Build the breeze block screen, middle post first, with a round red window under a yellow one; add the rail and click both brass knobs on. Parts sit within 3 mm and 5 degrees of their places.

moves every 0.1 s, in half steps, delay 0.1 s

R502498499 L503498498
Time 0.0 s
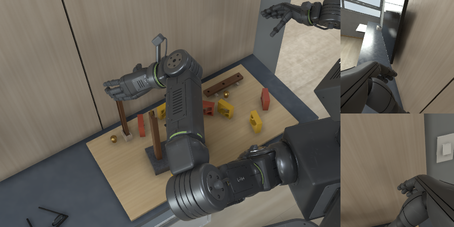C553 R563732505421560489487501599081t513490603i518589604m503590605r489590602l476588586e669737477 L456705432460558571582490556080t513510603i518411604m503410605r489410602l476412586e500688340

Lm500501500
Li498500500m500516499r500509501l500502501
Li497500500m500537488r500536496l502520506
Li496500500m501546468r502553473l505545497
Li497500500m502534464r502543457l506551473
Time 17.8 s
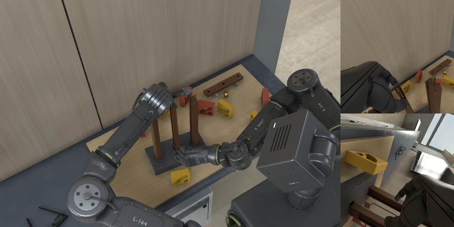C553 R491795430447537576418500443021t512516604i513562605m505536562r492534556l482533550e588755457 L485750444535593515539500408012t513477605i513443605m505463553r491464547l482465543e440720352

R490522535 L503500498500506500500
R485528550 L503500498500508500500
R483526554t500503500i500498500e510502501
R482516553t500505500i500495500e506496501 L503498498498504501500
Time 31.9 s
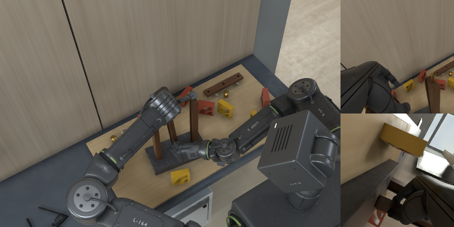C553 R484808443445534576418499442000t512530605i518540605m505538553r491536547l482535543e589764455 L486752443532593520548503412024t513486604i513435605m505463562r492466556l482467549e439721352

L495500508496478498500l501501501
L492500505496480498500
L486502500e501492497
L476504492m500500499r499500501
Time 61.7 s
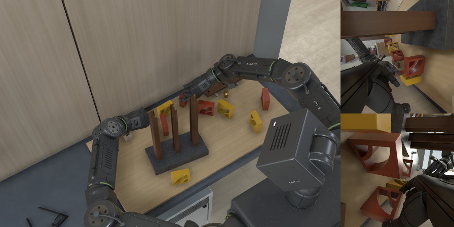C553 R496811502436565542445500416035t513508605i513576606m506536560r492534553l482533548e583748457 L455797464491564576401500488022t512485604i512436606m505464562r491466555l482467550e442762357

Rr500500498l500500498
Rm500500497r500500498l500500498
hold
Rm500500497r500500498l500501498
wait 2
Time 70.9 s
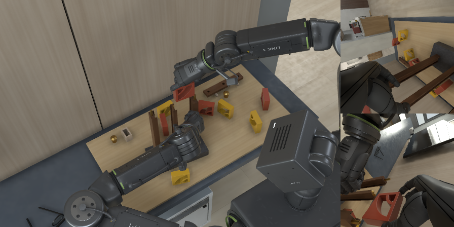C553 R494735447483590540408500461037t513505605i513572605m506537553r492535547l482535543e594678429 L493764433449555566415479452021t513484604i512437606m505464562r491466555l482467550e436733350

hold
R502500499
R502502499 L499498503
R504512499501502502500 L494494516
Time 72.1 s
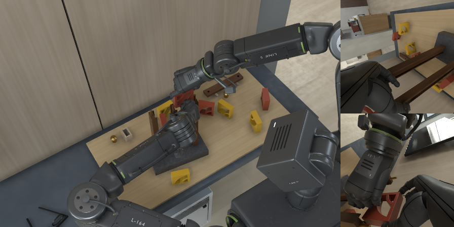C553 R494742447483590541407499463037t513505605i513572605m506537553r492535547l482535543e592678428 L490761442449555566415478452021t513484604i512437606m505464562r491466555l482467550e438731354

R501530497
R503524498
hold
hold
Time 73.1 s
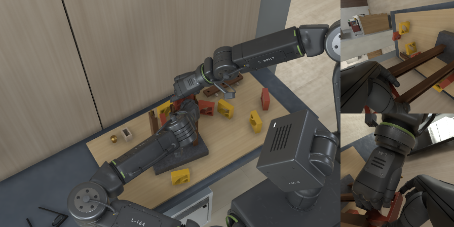C553 R494747447483590541407499463039t512504604i513573605m506537553r492535547l482535543e590678428 L490761443449555566415479452021t513484604i513437606m505464562r491466555l482467550e438731354

Rt500498500i500502500
Rt500495500i500506500m500500501r500500501l500500501
Rt500494500i500508500m500499505l501498502
Ri500506500m500499506r500499505l500499504 Li500499500
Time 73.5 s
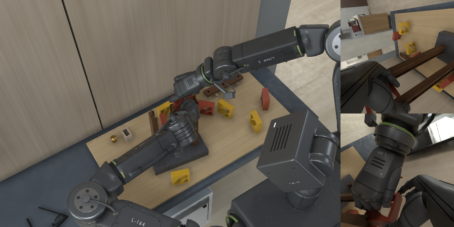C553 R494747447483590541407499463044t512501605i513577605m506537553r492535548l482535543e590678428 L490761443449555566415478452020t513484604i513438605m505464562r491466555l482467550e438731354

Rt501498500m500499506r500499504l500499503 Li500499501
Rm500500504
Rm500500503r500500502l500500501 L502500499
R502494499l500500501 L503506498
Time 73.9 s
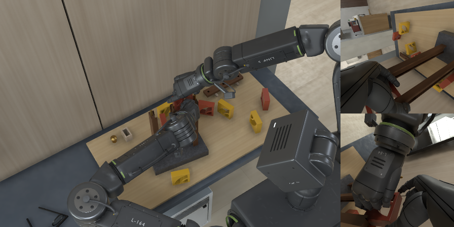C553 R494747447483590541407499463051t513496605i513583605m506536561r492534552l482533547e590678428 L490761443449555566415478452021t513484604i513437606m505464562r491466555l482467550e438731354

R505468497r500500502l500500501 L503532498
R510446501496500501500t500503500i500497500r500499503l501500503 L502562499497498499500
R525462524483502496500t500508500i500491500 L502590499496498498500i499501500
R541502552468502492500t500512500i500488500 L503606501496498498500
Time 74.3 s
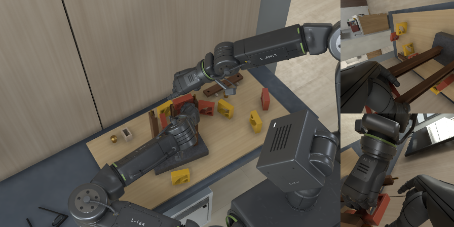C553 R494742447483590540407499463048t513498605i513580605m506536562r492534555l482533549e592678428 L490767442449555566415478452021t513484604i513437606m505464562r491466555l482467550e438734354

R549544575456504488500t500511500i500489500 L503616501496496498500
R543570584454504487500t500511500i500489500 L504622499497494499500
R518592579456506488500t500502500i500497500r500500499 L506624494500486500500i500500499
R487606568461508487500t500507499i500492499m500500499r500501498l500500499 L506626491504480502500e520588513
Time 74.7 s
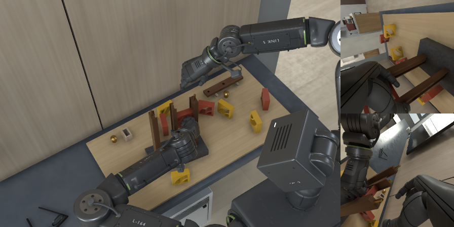C553 R501747456489597521406497465029t513510605i513567606m506536562r492533556l483533550e598690441 L490784443448557564416478451021t513484604i512437606m505464562r491466555l482467550e438745355

R451612553471510488500t500501500i500498500m500501501r500501500l500499500 L506620491504476502500
R426612541479510490500t500499500i500499500 L505610490505478504500
R413610531486510493500t500506499i500494499m499500500r499500500l500500499 L507584488i500500501
R408608524488510493500t500502500i500501500m499500500r499500500l500501500 L508558483
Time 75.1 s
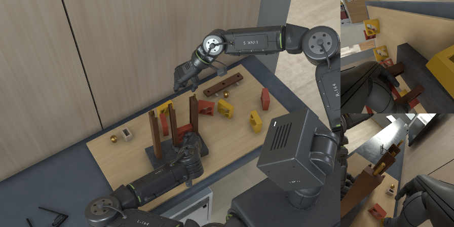C553 R494767467497600500404497471024t513513605i513563605m506537563r492534555l482532550e587705450 L490807441439555557424478439021t513484604i512437605m505464562r491466555l482467550e442760357

R408608524488510493500i500502500e381620494 L510528475
R413608523490510492500l500500501 L516506463
R433600515492508495500 L520486451
R457586507 L524476446
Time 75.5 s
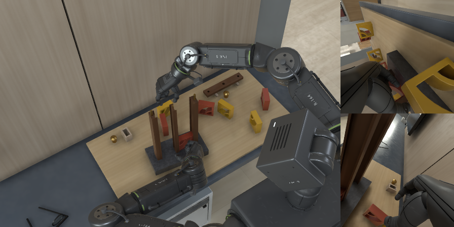C553 R479786471502600492403500476022t513515604i513564605m505537562r491534555l482533550e567724450 L492812437438554557425478438021t513484604i512437606m505464562r491466555l482467550e443766356

R481556500 L519478456
L512488475500498500500
hold
hold
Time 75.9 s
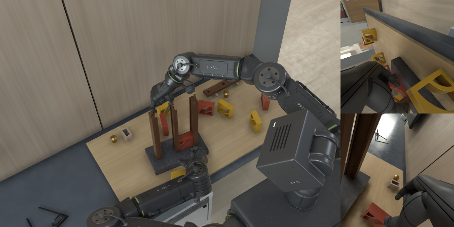C553 R475795472502600491403500477023t513515605i513564605m505537562r491534555l482533550e559735447 L495809430438554556425478438021t513484604i512437606m505464562r491466555l482467550e443767353

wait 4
R503496498
hold
hold
hold
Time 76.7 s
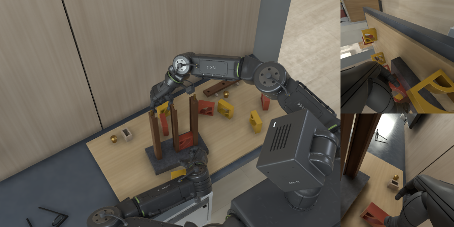C553 R475795472502600492403500478023t513515605i513564605m505537562r491534555l482533550e559734447 L495809430438554556425478438021t513484604i512437606m505464562r491466555l482467550e443767353

R502518496t500501500
R504536495i500499500
R505554492
R505558492t500503500i500498500
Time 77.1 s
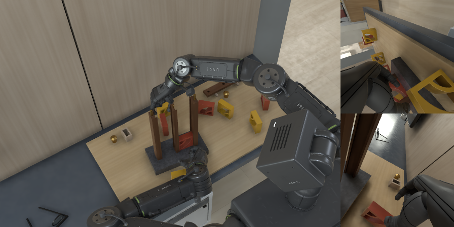C553 R475799472502600492403500478022t513516605i513563605m505537562r491534555l482533550e559736447 L495809430438554556425478438021t513484604i512437606m505464562r491466555l482467550e443767353

R505554492500502500500t500505500i500496500
R503546493t500505500i500496500
R504528495t500504500i500496500
Rt500504500i500496500
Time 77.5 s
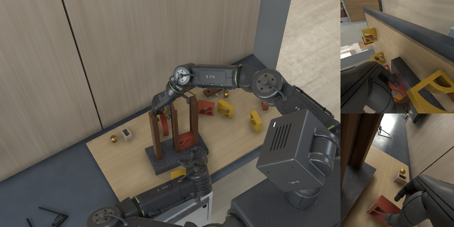C553 R475808471502600491402500478015t513521605i513560605m505537562r491534555l482533550e558741447 L495809430438554556425478438021t513484604i512437606m505464562r491466555l482467550e443767353

R503502498t500504500i500496500
Rt500504500i500496500
Rt500504500i500496500
Rt500504500i500496500
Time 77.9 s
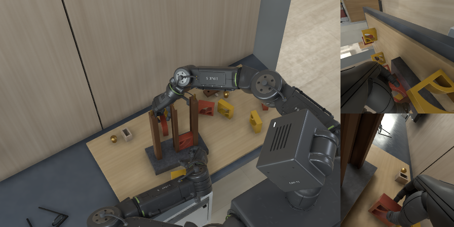C553 R475809471502600492402500478009t513525605i513556605m505537562r491534555l482533550e558742447 L495809430438554556425478438021t513484604i512437606m505464562r491466555l482467550e443767353

Rt500502499i500498499
Rt500506498i500494498m501500499r500500499l500500499
R506482498t501511497i501490497m501500497r500500497l501500498
R511454498t501512496i502489497
R537434502i502489497m500500497l501500498
R578434506m500500497r500500498l501500498e589438545
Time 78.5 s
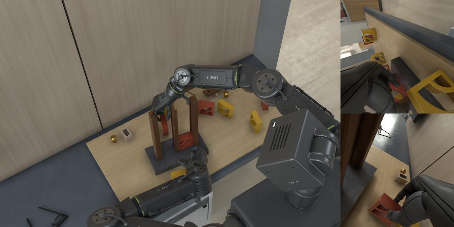C553 R476806471502600492402500478007t513527604i513554605m506537560r491534553l482533549e559740447 L495809430438554556425479438021t513484604i512437606m505464562r491466555l482467550e443767353

R615444511i501488497r500500498
R636450511m500500497r500500498l500500498
R641452511
R642454510m500500498r500500498l500500498 L502498499
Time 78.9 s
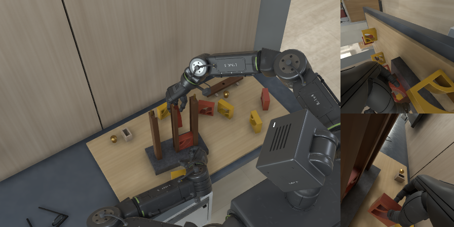C553 R488798472502600492402500479006t513527604i513555605m506537557r491534551l483533547e577729455 L495809430438554556425479438021t513484604i512437606m505464562r491466555l482467550e443767353

R641466504m500500498r500501498
R638482491
R616514470m500501498r500501498l500501499
R582548447
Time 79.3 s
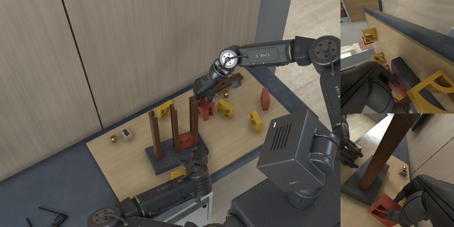C553 R514791474501600492402500479007t513527604i513554605m506537554r492535549l482533545e600722457 L495809430438554556425478438021t513484604i512437606m505464562r491466555l482467550e443767353

R546570439
R522572450
R509562470r500501499l500501499
R505554485
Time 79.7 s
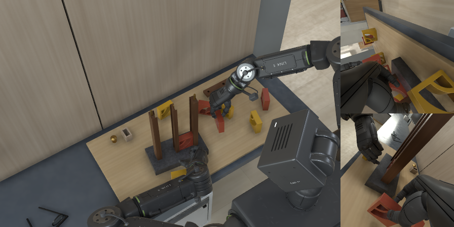C553 R524799466502600492402500479007t513527604i513554605m506538553r492535548l482534544e609723457 L495809430438554556425478438021t513484604i512437606m505464562r491466555l482467550e443767353

R503542493
hold
hold
hold
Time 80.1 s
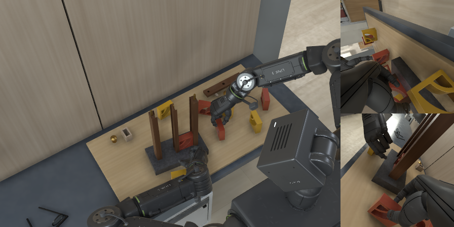C553 R525808464502600491402500478007t513527604i513554605m506538553r492536547l481535543e608726458 L495809431438554556425478438021t513484604i512437606m505464562r491466555l482467550e443767353

hold
hold
R500500500
R499500498
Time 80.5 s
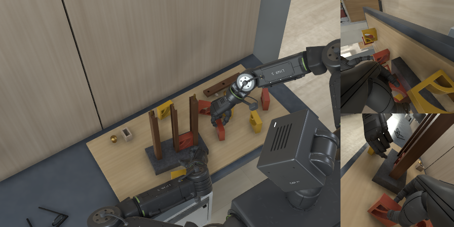C553 R525808464502600492402500478007t513527604i513554605m506538553r492536547l481535543e608727458 L495809430438554556425478438021t513484604i512437606m505464562r491466555l482467550e443767353

R499500498
hold
hold
Rt500508498i501491497
Rt500503499i500497499
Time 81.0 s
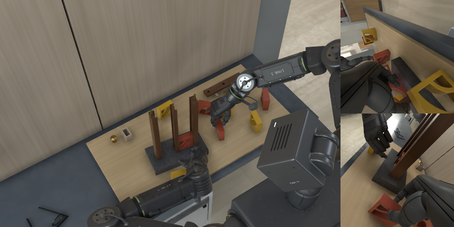C553 R525809464502600492402500478007t513527604i513554605m506538553r492536547l481535543e607727458 L495809430438554556425478438021t513484604i512437606m505464562r491466555l482467550e443767353

Rt500499500i500501500
Rt500499500i500501500
Rt500498500i500502500
Rt500498500i500502500
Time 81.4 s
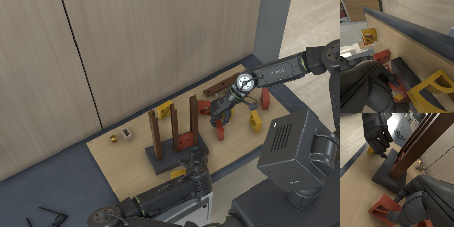C553 R525809464502600491402500478010t513525604i512556605m506538553r492536547l481535543e607727458 L495809430438554556425478438021t513484604i512437606m505464562r491466555l482467550e443767353

Rt500494500i500505500m500500501r500499501l500500501
Rt500492500i500507500m500499505r500498503
Rm500498506r500499505l501498504
Rt500496500m500499506r500499504l501497504
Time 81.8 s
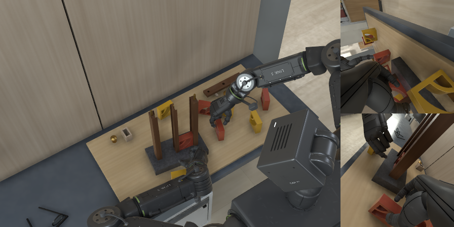C553 R525808464502600492402500478017t513519604i512561605m506537554r492535548l481535543e607727458 L495809430438554556425478438021t513484604i512437606m505464562r491466555l482467550e443767353

Rm499500505l501499504
Rr500500502l500500503
Rr500500502
Rm500500501
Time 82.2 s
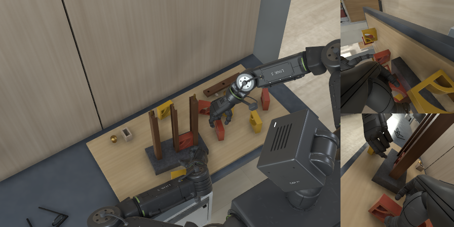C553 R525808464502600492402500478022t512515604i513564605m505536562r492534553l482533549e607727458 L495809430438554556425478438021t513484604i512437606m505464562r491466555l482467550e443767353

R501494497t500497500i500502500r500500502l500500501
R502470499497502499500t500491500i500508500
R503448501496506501500t500486500i500513500
R506452506489516502500t500484500i500516500
R511472510481526503500
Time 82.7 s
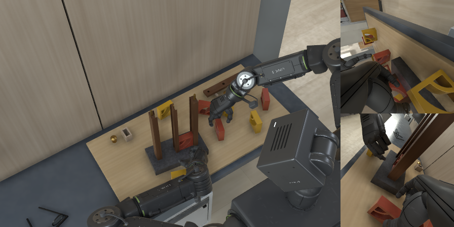C553 R525805464502600490402500479034t512507604i512572606m505536562r492534555l482533550e608725458 L495809431438554556425478438021t513484604i512437606m505464562r491466555l482467550e443767353

R514492515474534505500
R515502516471538507500
R517504515473538510500
R516504513474538512500
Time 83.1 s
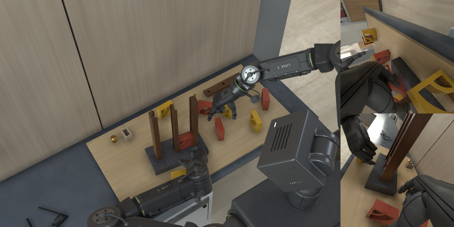C553 R527802466497598478400496497051t512496604i512583605m505536562r492534555l482533550e613725457 L495809430438554556425478438021t513484604i512437606m505464562r491466555l482467550e443767353

R518504512475538514500
R516504513475538514500
R518506512477538515500
R518504512477538515500
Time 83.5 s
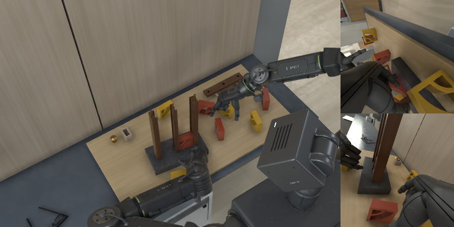C553 R529802468484593466402490520051t512496604i512583605m505536562r492534555l482533550e620730456 L495809430438554556425478438021t513484604i512437606m505464562r491466555l482467550e443767353

R517506511478538517500
R517504511479538519500
R517504508481538519500
R519500507480540518500
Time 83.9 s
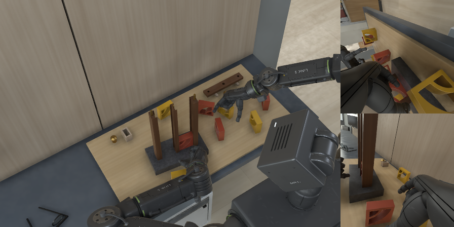C553 R531803470469586460409486540051t512496604i512583605m505536562r492534555l482533550e627735454 L495809430438554556425478438021t513484604i512437606m505464562r491466555l482467550e443767353

R517498501482542516500
R516494499483542514500
R516492495483542511500
R516490492484544508500
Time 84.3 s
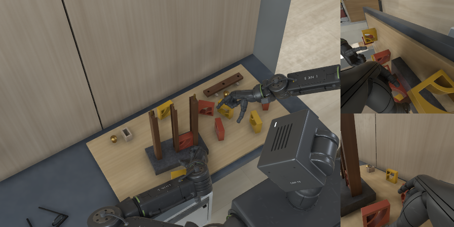C553 R533803471449577461425483564051t512496604i512583605m505536562r492534555l482533550e635739451 L495809431438554556425478438021t513484604i512437606m505464562r491466555l482467550e443767353

R514486488483544506500
R513482487483544506500
R513482484482544505500e517488489
R512482482482544502500e523498487
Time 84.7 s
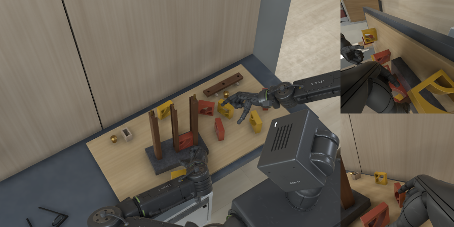C553 R535801470438571467442486580051t512496604i512583605m505536562r492534555l482533550e639738449 L495809431438554556425478438021t513484604i512437606m505464562r491466555l482467550e443767353

R513480480482542502500e522508486
R511484481482540502500e520516490
R502502482486534504500e505526497 Le501500502
R490520485491526504500e490532507
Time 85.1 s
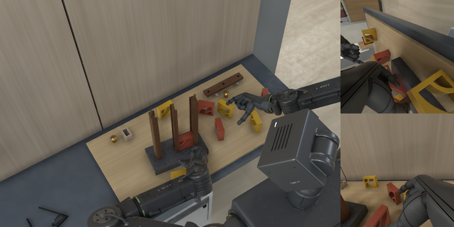C553 R537798468429567477464495593051t512496604i512583605m505536562r492534555l482533550e643738446 L495809430438554556425478438021t513484604i512437606m505464562r491466555l482467550e443767353

R487522487495514503500e482530509
Re492518505
hold
R501500497
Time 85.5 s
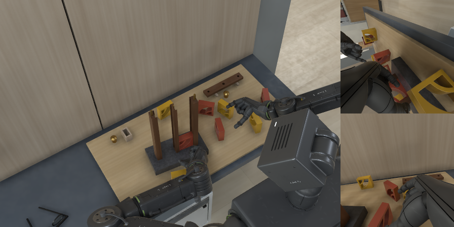C553 R536800466425564483478500598051t512496604i512583605m505536562r492534555l482533550e642743447 L495809431438554556425478438021t513484604i512437606m505464562r491466555l482467550e443767353

R499498498500500500500
hold
hold
hold
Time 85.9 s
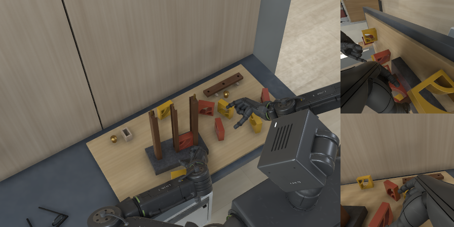C553 R536801466425564483478500598051t512496604i512583605m505536562r492534555l482533550e642743447 L495809430438554556425478438021t513484604i512437606m505464562r491466555l482467550e443767353

R487512494t500501500i500499500
R473526491e469528515
R459538488500502500500i500499500e457540521
R455542486t500503500i500498500
